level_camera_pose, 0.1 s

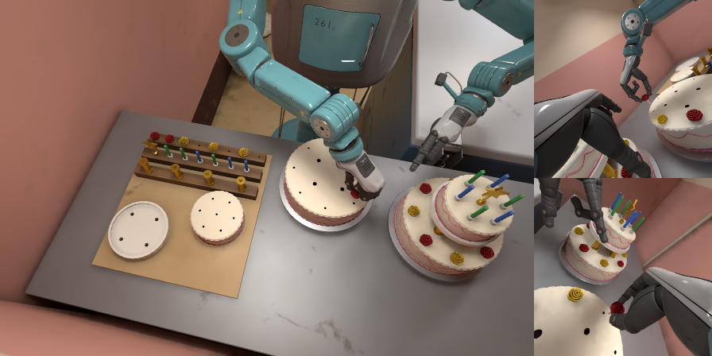R 207 671 307, 0 100 1, 71 1 -70, 12, tips 15 28 124, 15 64 125, 6 45 63. L 355 649 384, -35 88 -32, 52 47 72, 71, tips 15 12 123, 15 -104 124, 6 -44 75. Base. Camera 842, 0 89 45, 100 0 0
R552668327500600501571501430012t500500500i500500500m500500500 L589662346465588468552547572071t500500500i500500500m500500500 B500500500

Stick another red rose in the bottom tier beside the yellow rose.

R553671326500600500571500430000t501513497i501488497 Li500498500
